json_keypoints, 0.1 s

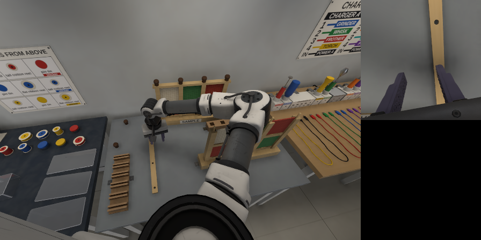R 631 236 827, -1 0 -100, -52 85 1, 48. Base. Head 14 48. Camera 247 19 1454, 65 16 -74, 24 -97 0
{"arm": {"points": [631.5, 235.4, 947.1, 648.5, 206.8, 827.0, 613.0, 264.5, 827.3]}, "base": [0.0, 0.0, 0.000], "head": [0.243, 0.837]}

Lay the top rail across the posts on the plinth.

{"arm": {"points": [612.9, 265.3, 923.4, 628.1, 235.6, 803.3, 597.8, 296.2, 803.5]}, "base": [0.1, -0.2, 0.000]}
